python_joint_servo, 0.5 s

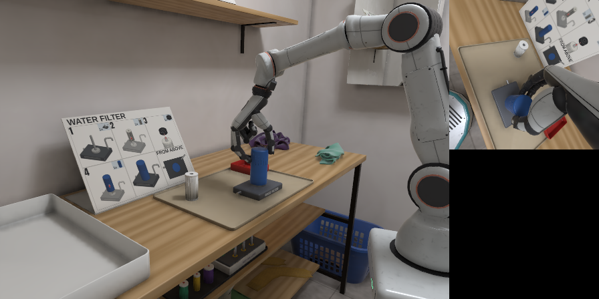R joints 27 13 94 -10 74 -67, 543 -215 960, -37 -12 -92, 89 24 -39, 56, tips 23 26 177, 34 103 178, 9 104 177, -14 61 80, -31 59 72. Torso joints 406. Base. Camera 283 806 1240, 34 -91 -25, -93 -35 2
arm.servo_j([0.473, 0.222, 1.639, -0.183, 1.284, -1.166])
arm.gripper.move(0.056)
arm.move_thumb(0.023, 0.026, 0.177)
arm.move_index(0.034, 0.103, 0.178)
arm.move_middle(0.009, 0.104, 0.177)
arm.move_ring(-0.014, 0.061, 0.080)
arm.move_little(-0.031, 0.059, 0.072)
torso.move(0.406)
base.move(0.000, 0.000, 0.000)

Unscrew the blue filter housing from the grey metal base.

arm.servo_j([0.453, 0.301, 1.534, -0.226, 1.590, -2.160])
arm.gripper.move(0.041)
arm.move_thumb(0.024, 0.054, 0.170)
arm.move_index(0.032, 0.089, 0.175)
arm.move_middle(0.008, 0.091, 0.174)
arm.move_little(-0.030, 0.059, 0.072)
